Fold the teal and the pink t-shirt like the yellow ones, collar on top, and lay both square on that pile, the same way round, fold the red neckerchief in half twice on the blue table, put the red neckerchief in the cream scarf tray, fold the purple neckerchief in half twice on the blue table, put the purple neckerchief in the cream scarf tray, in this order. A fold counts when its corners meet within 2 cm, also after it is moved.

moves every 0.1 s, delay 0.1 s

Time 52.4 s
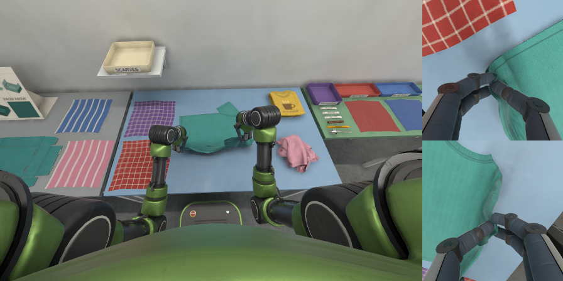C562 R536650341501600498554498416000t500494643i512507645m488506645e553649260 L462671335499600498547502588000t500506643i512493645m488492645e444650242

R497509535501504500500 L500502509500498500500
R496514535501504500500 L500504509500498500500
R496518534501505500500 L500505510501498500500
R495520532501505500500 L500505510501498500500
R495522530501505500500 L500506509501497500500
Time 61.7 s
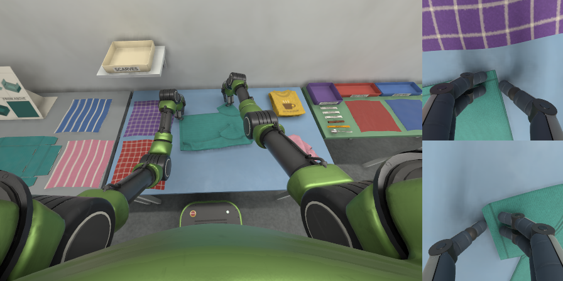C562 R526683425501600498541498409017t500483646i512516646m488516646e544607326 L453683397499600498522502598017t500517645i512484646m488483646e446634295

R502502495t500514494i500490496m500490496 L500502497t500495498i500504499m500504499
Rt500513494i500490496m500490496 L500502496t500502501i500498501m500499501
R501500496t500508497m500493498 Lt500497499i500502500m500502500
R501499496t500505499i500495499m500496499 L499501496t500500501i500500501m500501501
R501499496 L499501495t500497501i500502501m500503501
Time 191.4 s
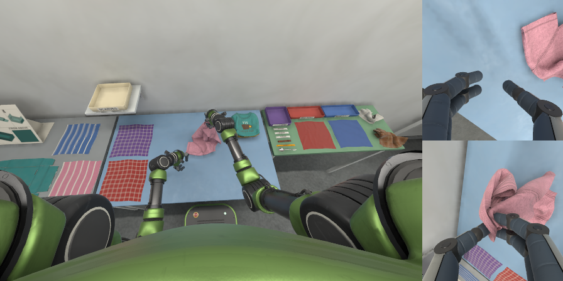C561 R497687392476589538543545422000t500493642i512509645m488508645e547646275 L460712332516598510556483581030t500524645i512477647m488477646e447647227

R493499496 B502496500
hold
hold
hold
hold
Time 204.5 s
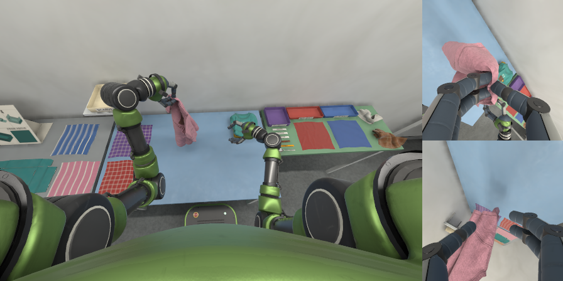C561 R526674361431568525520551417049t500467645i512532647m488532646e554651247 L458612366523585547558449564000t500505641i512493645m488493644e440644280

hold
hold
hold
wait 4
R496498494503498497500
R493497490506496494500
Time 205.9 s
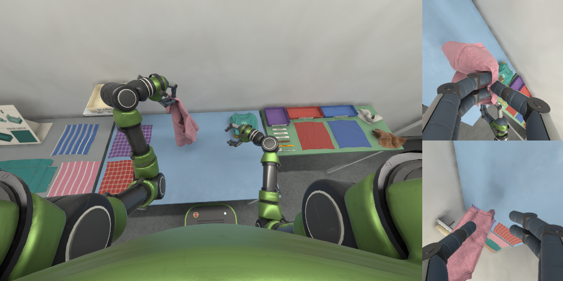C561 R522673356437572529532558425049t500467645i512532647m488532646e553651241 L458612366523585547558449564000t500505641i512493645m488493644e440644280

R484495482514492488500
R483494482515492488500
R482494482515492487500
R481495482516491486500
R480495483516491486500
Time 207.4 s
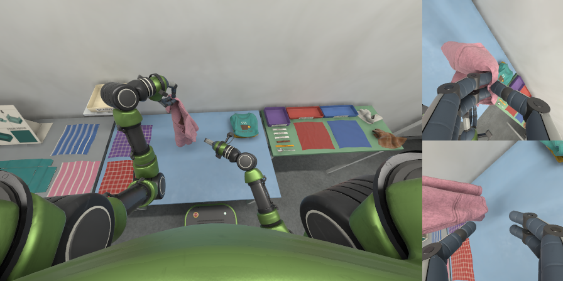C561 R499669343463570562583554489049t500467645i512532647m488532646e564647225 L458612366523585547558449564000t500505641i512493645m488493644e440644281

R476499497517491485500
R476499497517491485500
R477499497517491486500
R477499497516491486500
R478499497516491487500
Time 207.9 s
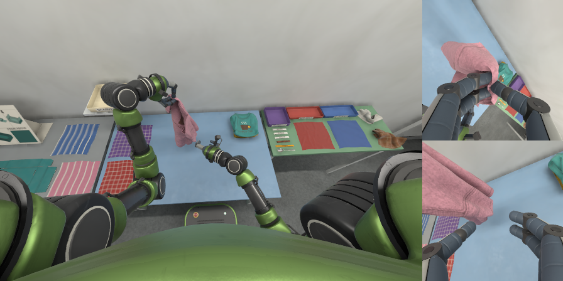C561 R490669342468561573593536510049t500467645i512532647m488532646e568648228 L458612366523585547558449564000t500505641i512493645m488493644e440644281

R478499497515491487500
R479500497514492488500
R480500498514492488500
R481500498513493489500
R482499498512493489500
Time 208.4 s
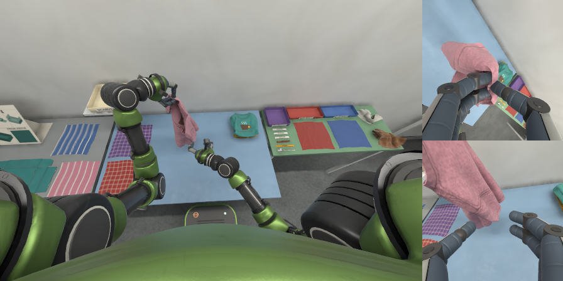C561 R482668342469551581595517526049t500467645i512532647m488532646e569648233 L458612366523585547558449564000t500505641i512493645m488493644e440644281

R483500498511493490500
R484500498510494491500
R488500498508496494500
hold
hold
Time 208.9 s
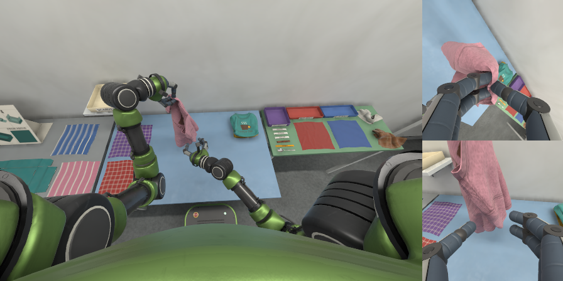C561 R476668341468543585594501534049t500467645i512532647m488532646e569649236 L458612366523585547558449564000t500505641i512493645m488493644e440644280

hold
hold
R500500501t500496500i500503500m500503500
R499502504t500497500
R497504508
R496505511
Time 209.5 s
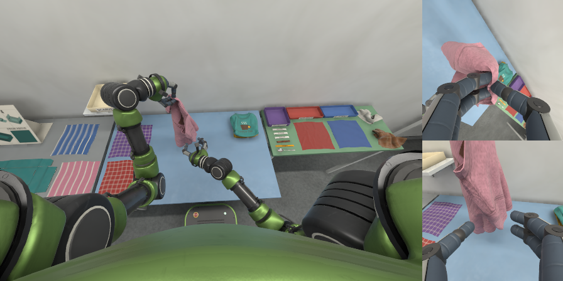C561 R475669342468542585594500535053t500464645i512534646m488534646e568649237 L458612366523585547558449564000t500505641i512493645m488493644e440644281

R495507513
R495508515
R495509516
R494509517t500501500i500499500m500499500
R494508517
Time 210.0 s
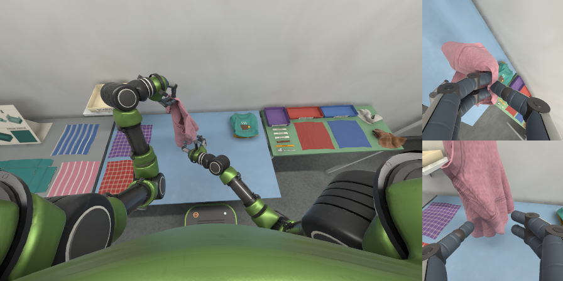C561 R473672348468542585594500535054t500464645i512535646m488535646e565650240 L458612366523585547558449564000t500505641i512493645m488493644e440644280

R494508516
R495508515
R495508514t500501500
R496506512
R496505509
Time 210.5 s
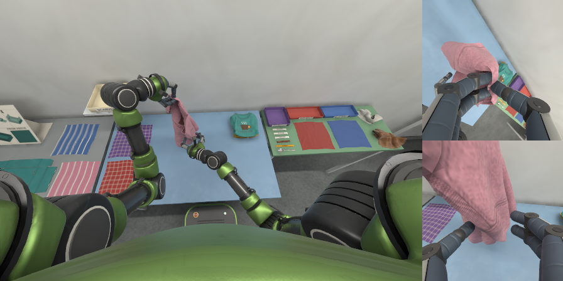C561 R471675354468542585594500535053t500465645i512534646m488534646e560651245 L458612366523585547558449564000t500505641i512493645m488493644e440644280

hold
R499501502
hold
Rt500503500i500497500m500497500
Rt500505499i500496500m500496500
Rt500502500i500497500m500497500
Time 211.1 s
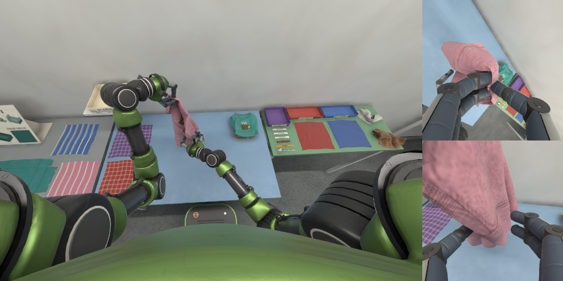C561 R470676356468542585594500535051t500466645i512534647m488534646e558651247 L458612366523585547558449564000t500505641i512493645m488493644e440644280

Rt500506499i500495499m500495499
Rt500512497i500491498m500491498
Rt500501500i500499500m500499500
Rt500507499i500494500m500494500
Rt500495502i500502501m500502501
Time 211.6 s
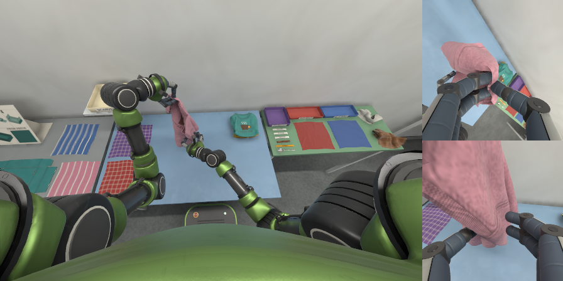C561 R470676356468542585594500535033t500476643i512526645m488526645e558651247 L458612366523585547558449564000t500505641i512493645m488493644e440644280

Rt500499501i500498501m500498501
Rt500502500i500498500m500498500
Rt500500501i500499500m500499500
Rt500505499i500496499m500497499
Rt500501501i500498501m500498501
Rt500504499i500497500m500497500
Rt500500501i500499501m500499501
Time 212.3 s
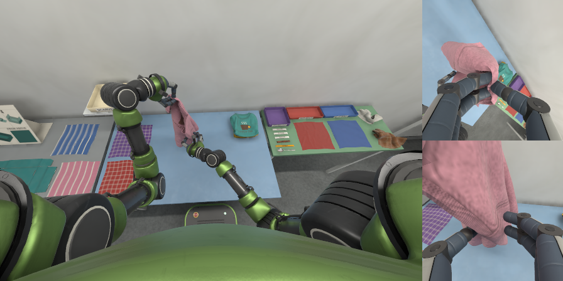C561 R470676356468542585594500535030t500477645i512523646m488524646e558651247 L458612366523585547558449564000t500505641i512493645m488493644e440644280

Rt500506499i500495499m500496499
Rt500512496i500490497m500491497
Rt500520492i500484495m500485495
Rt500518492i500485495m500485495
Rt500513495i500489496m500489497
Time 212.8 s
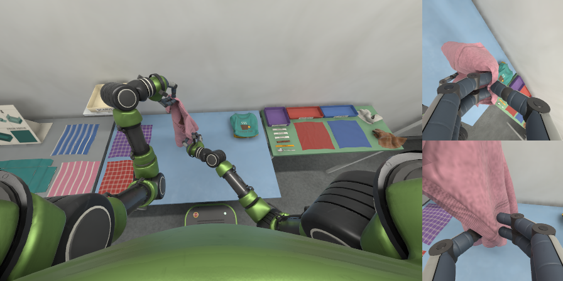C561 R470676356468542585594500535003t500492640i512511643m488513643e558651247 L458612366523585547558449564000t500505641i512493645m488493644e440644280

Rt500507498i500492498m500492498
Rt500507498
Ri500491498m500492498
Rt500508497i500491497
Ri500490496m500491497
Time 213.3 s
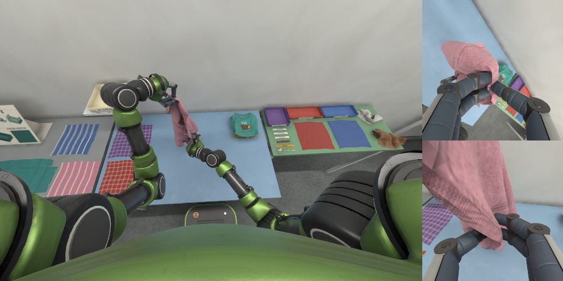C561 R470676356468542585594500535000t500495640i512508644m488508643e558651247 L458612366523585547558449564000t500505641i512493645m488493644e440644280

Rt500510496
Ri500490496m500491497
Rm500490496
Ri500489496
Rt500510495
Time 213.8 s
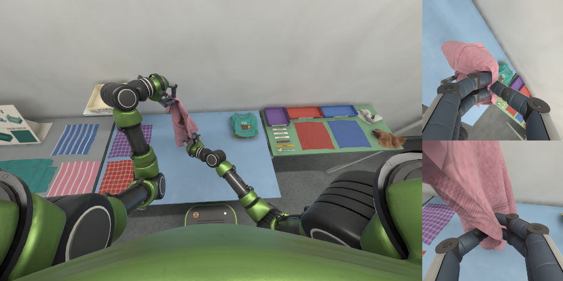C561 R470676356468542585594500535000t500496641i512508644m488508644e558651247 L458612366523585547558449564000t500505641i512493645m488493644e440644280

Rt500511495i500489495
Ri500489495m500489496
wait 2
Ri500488495
Rm500489495
hold
Rt500512494 B498505495
B493514487
L499499498 B488525477
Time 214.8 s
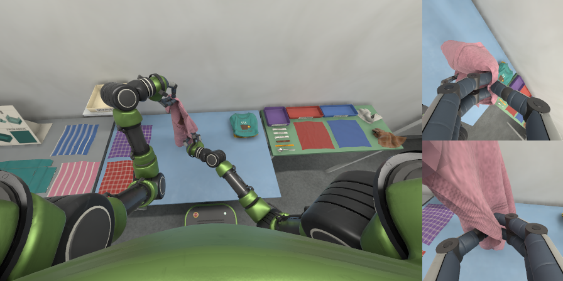C561 R470677356469542585594501534000t500496641i512507645m488508645e558651247 L458612366523585547558449564000t500505641i512493645m488493644e440644280

Rm500488495 B483535468
B480544459
B476551452
R498499499500500499500 B474557447
B472561443
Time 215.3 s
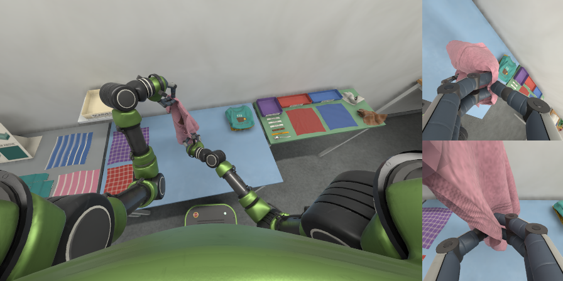C562 R472682353471542586595500532000t500496641i512507645m488508645e559657245 L460617364525585547560449562000t500505641i512493645m488493644e441650279

B472564440
B472565439
B472564441
Ri500488494 B473561443
B475556448
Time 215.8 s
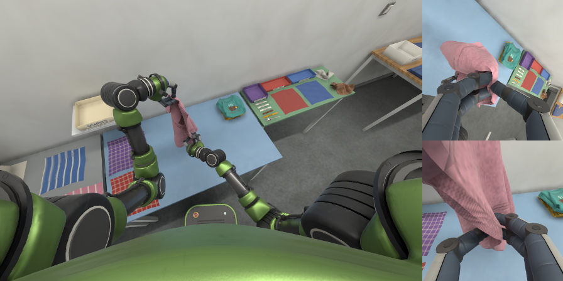C560 R476679357472542586595500531000t500496641i512507645m488508645e561654247 L464615367525585546560449561000t500505641i512493645m488493644e445647283

B478550453
B481542461
B484533469
B489523478
B494512488
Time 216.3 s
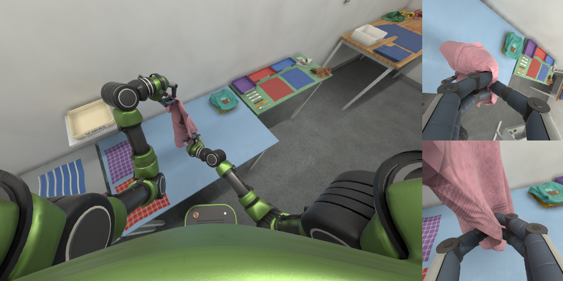C561 R476681357471542586595500532000t500496641i512507645m488508645e563656247 L464616367525585547559449562000t500505641i512493645m488493644e446649282

hold
hold
R502500500
hold
hold
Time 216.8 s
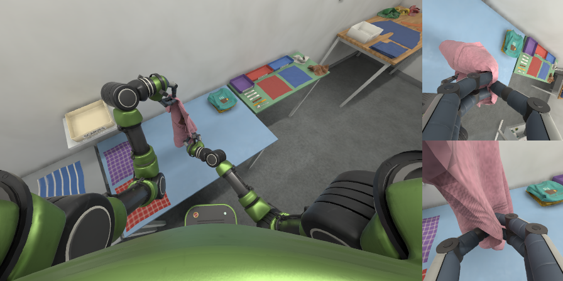C561 R476681357470542585594500533000t500496641i512507645m488508645e561656246 L464617367524585547559449563000t500505641i512493645m488493644e444649281

hold
hold
hold
hold
hold
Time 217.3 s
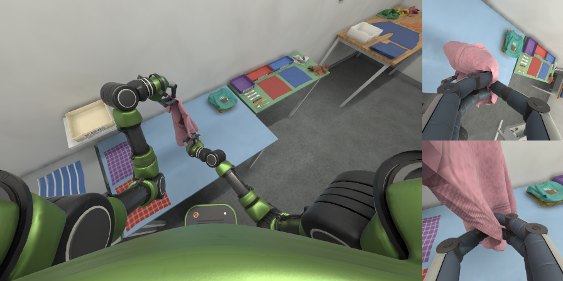C562 R470677352470542585594500533000t500496641i512507645m488508645e557652242 L458612362524585547558449563000t500505641i512493645m488493644e439645277

hold
hold
hold
hold
hold
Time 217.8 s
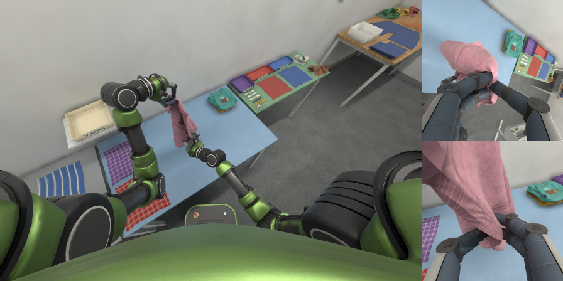C562 R470677352470542585594500533000t500496641i512507645m488508645e556652242 L458612362524585547558449563000t500505641i512493645m488493644e439645276

hold
hold
R506496501500500499500 L504501505500501501500
R511492504499500497500 L507503511
R517488506499501495500 L510505518501502502500
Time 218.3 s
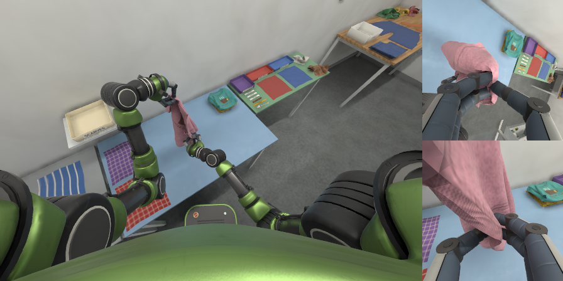C562 R470677352470543585594499533000t500496641i512507645m488508645e556652242 L458612363524585547559449563000t500505641i512493645m488493644e439645277

R521487508498501494500 L513506522501502503500
R524485509498501493500 L515507526502503503500
R526483510497501492500 L516508528502503503500
R528481511497502492500 L517510531502504504500
R530480512497502491500 L518510533502504504500
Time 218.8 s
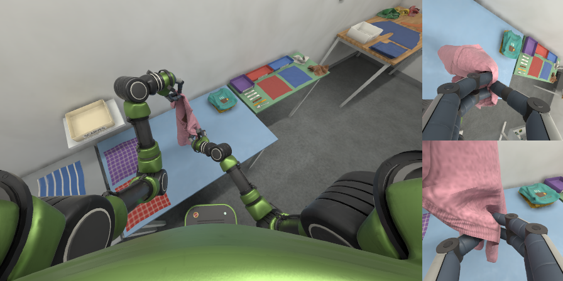C562 R479671356474547584594492533000t500496641i512507645m488508645e556652241 L463615372522585547563450560000t500505641i512493645m488493644e441643280

R532479513497502491500 L519511536501504504500
R533478514497501490500 L520511537501504504500
R535476514497501490500 L521511539502504504500
R536476515497502489500 L522512540502504505500
R538475515497502489500 L523512541502504505500
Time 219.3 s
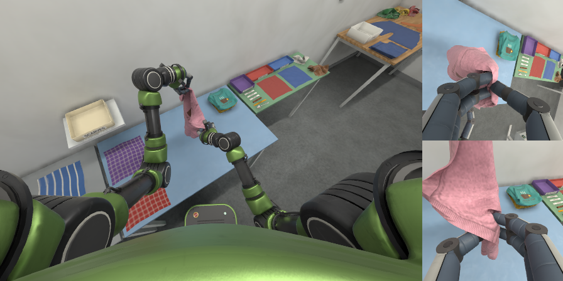C562 R491664361482553583593482532000t500496641i512507645m488508645e554652244 L470620387520586547569453556000t500505641i512493645m488493644e444640287

R538475515497502489500 L523512542502504505500
R538475515497502489500 L523513543502505505500
R538475515497502489500 L523513543502505505500
R538475515497502489500 L523512542503505505500
R538475515496502488500 L523512541503504504500
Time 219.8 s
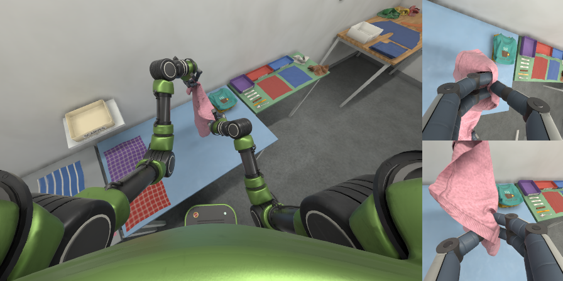C562 R506654367492558581590470531000t500496641i512507645m488508645e551652251 L479625404517586547575458551000t500505641i512493645m488493644e448634296

R536475515496502489500 L522512540502504504500
R535476514496502489500 L521512539502504504500
R534477513497502490500 L520511538502504504500
R533478513497501490500 L519511536502504504500
R531479512498501491500 L518510534502504504500
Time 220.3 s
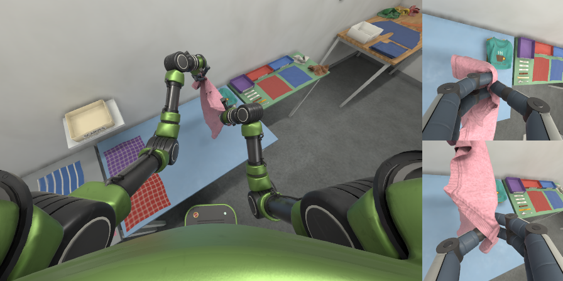C561 R526650377503563578586459530000t500496641i512507645m488508645e554655267 L493635425515586548580461545000t500505641i512493645m488493644e458629310

R528480511498501491500 L517509531502504504500
R526482510498502492500 L516508529502503504500
R523483509498501492500 L514507526501503503500
R521485508498501493500 L512506524501502503500
R518487507498501494500 L510505520501502502500
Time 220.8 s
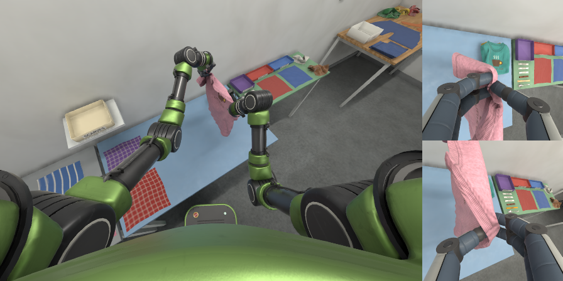C561 R532640381511564576581450531000t500496641i512507645m488508645e550649276 L495636436513586549584464541000t500505641i512493645m488493644e458616317

R513491504 L507503513
hold
hold
hold
hold
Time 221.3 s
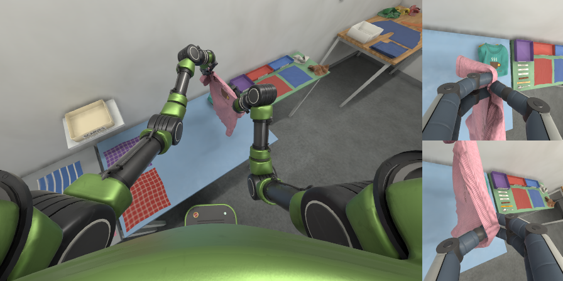C561 R537637382514565575579447531000t500496641i512507645m488508645e550648280 L498637440512586549585466539000t500505641i512493645m488493644e459610321

L499499499
hold
hold
hold
hold
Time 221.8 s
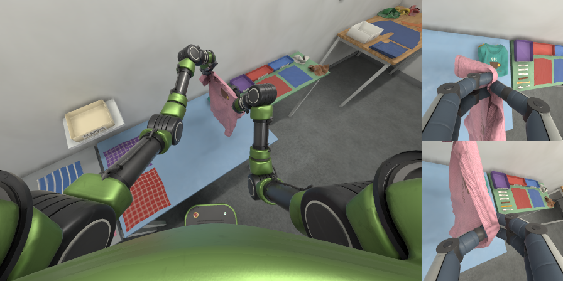C561 R537637383514565575579447531000t500496641i512507645m488508645e550648281 L498637441512586550585465539000t500505641i512493645m488493644e459610322

hold
hold
hold
hold
hold
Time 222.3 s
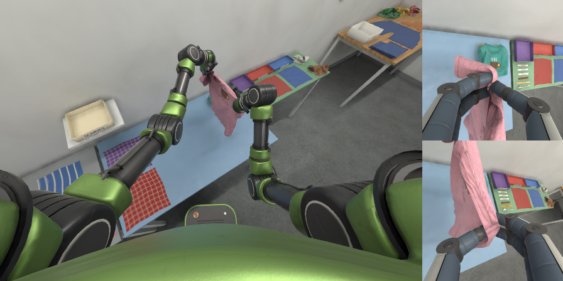C561 R537637383514565575579447531000t500496641i512507645m488508645e550648281 L498637441512586550585465539000t500505641i512493645m488493644e459610322

hold
hold
hold
hold
hold
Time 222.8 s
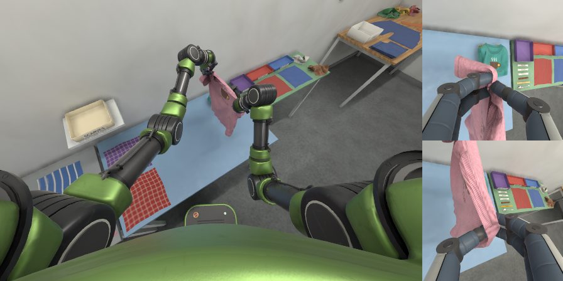C561 R537637383514565575579447531000t500496641i512507645m488508645e550648281 L498637441512586550585465539000t500505641i512493645m488493644e459610322

hold
hold
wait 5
R500504499e500505502 L499504499e500502502
R499512499e500513502 L499512499e500510502
R500522498e500522501 L499522499e500519502
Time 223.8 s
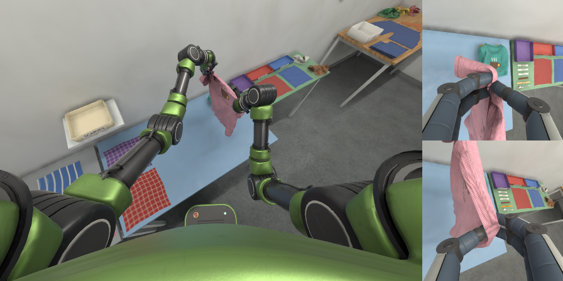C561 R537638383514565575579447531000t500496641i512507645m488508645e550648281 L498638441512586550585465539000t500505641i512493645m488493644e459610322

R499530498e500528499 L499531499e500525501
R500535498e500530497 L500535499e500528501
R500533499e500530499 L500533498e500528501
R500530498e500529500 L500530498e500527501
R500527498e500528502 L499527498e500526502
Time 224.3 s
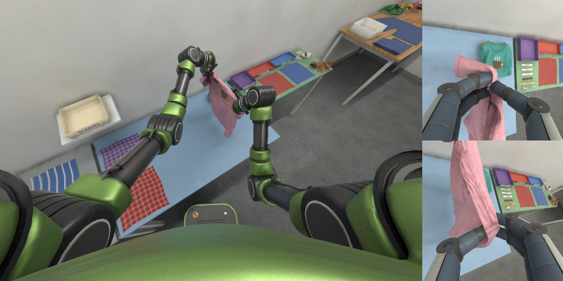C562 R537643382514565575579447531000t500496641i512507645m488508645e550650279 L497643440512586550585465539000t500505641i512493645m488493644e459612321

R499522498e500527505 L499522498e500525503
R499515498e499521506 L499515499e500518503
hold
hold
R500500498
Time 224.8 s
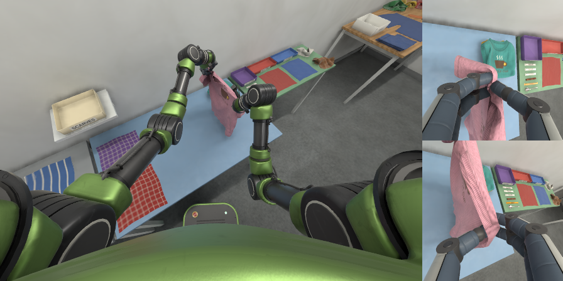C562 R538639380515565575579447530000t500496641i512507645m488508645e551649278 L500639438513586549586465539000t500505641i512493645m488493644e460611320

hold
hold
hold
hold
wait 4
R495503495499500500500 L495503495501501501500
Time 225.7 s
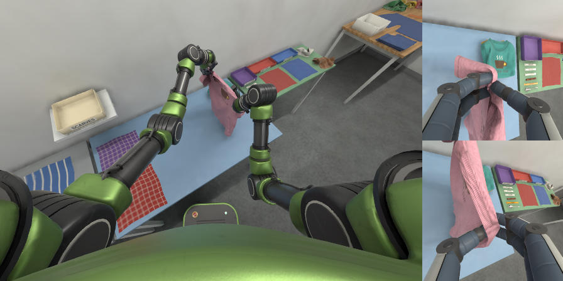C562 R538639380515565575579447530000t500496641i512507645m488508645e551649278 L500639438512586549586465539000t500505641i512493645m488493644e460611320

R490507492498501499500 L490507493502502502500
R485510488 L485511490502503502500
R482512487497501499500 L482512489502503502500
R480513485497501499500 L481514487502503502500
R480514485497501499500 L480515487503503502500
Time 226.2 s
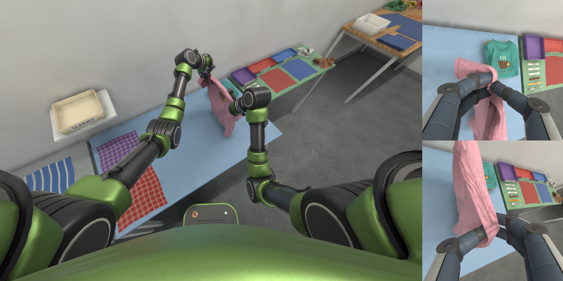C562 R534642377516567573579447531000t500496641i512507645m488508645e550650276 L496642436512585551587467535000t500505641i512493645m488493644e458615318

R479516484497502499500 L480516487503503503500
R479517484497502499500 L479517486503503503500
R478518483496502499500 L478518486503504503500
R477518483496501499500 L476519485503504503500
R475519482496501499500 L476520484503504503500
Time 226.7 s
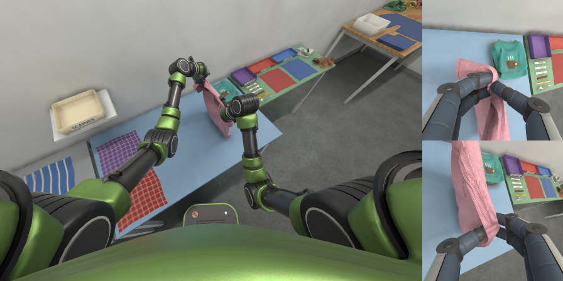C562 R522648372518570569579448532000t500496641i512507645m488508645e545651272 L484648432511584553590468531000t500505641i512493645m488493644e451622312

R474520482496502498500 L475520484503504503500
R474521481496502498500 L474522483503504503500
R473522480496502498500 L473523483504505504500
R472523480495502499500 L472523482504505504500
R471524480495502499500 L472524482504505504500
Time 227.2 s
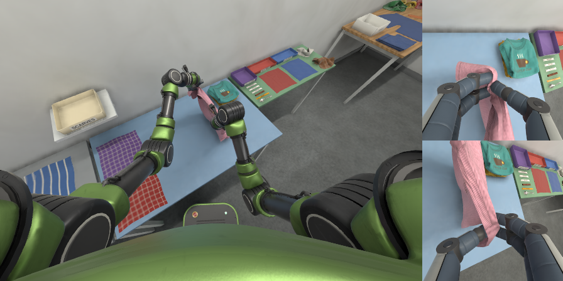C562 R513657366521573565578447533000t500496641i512507645m488508645e544652268 L474657426511582556593471524000t500505641i512493645m488493644e447630305

R471525480495502499500 L471525482503504503500
R470525480495501498500 L471526481503504503500
R470526479495501498500 L470526481503504503500
R470527479495501498500 L469527480503504503500
R469528478495502499500 L469529480503504503500
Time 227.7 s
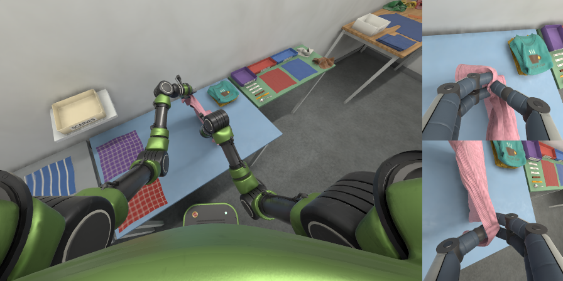C562 R505668360525577559578448535000t500496641i512507645m488508645e546654266 L468668420511580559595474517000t500505641i512493645m488493644e446638299

R469529479495502499500 L468529480503504503500
R468530478495501498500 L468530480503503503500
R467530478495501498500 L468531479502503503500
R467531478495501498500 L467531479502503503500
R468531478495501498500 L467532479502503503500
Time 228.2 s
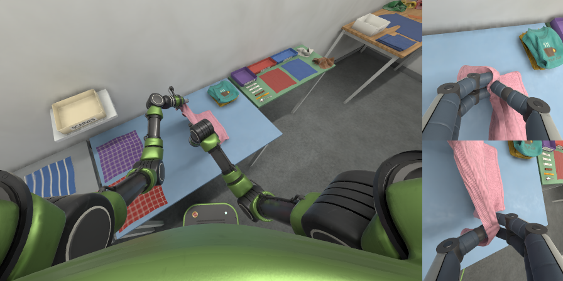C562 R493680352528579554577448536000t500496641i512507645m488508645e543654264 L456680413511578561597477512000t500505641i512493645m488493644e442643291

R468531479495501499500 L467531479
R468531479495501499500 L468531479502502502500
R469530479495500499500 L468530479
R469530479495500499500 L469530479501502502500
R470529479496500499500 L469529480
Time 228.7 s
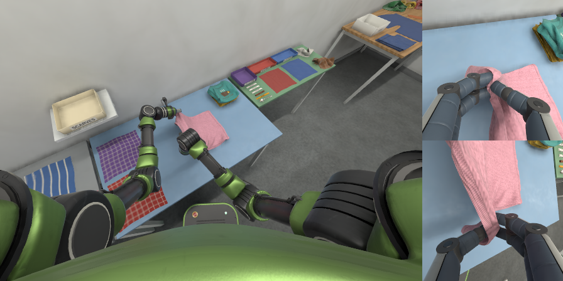C562 R481692344531582548576448539000t500496641i512507645m488508645e539653265 L443692405511577563598480509000t500505641i512493645m488493644e438646284

R470528480496500499500 L470528481501502501500
R471526480496500499500 L471527482501501501500
R472525481496500499500 L471525482
R473524481 L473524482
R474523482497500500500 L474523483
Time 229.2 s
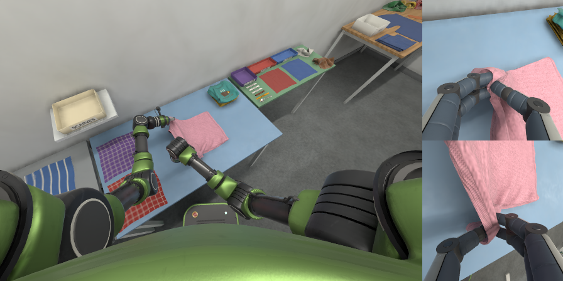C562 R469702337533584544575449541000t500496641i512507645m488508645e533651266 L431703398511577563598481507000t500505641i512493645m488493644e435648280

R475522482497500500500 L475522483
R476521483497500500500 L476521484
R477520483497499500500 L476520484
R478519484 L477519485
R479518485498499500500 L478518486
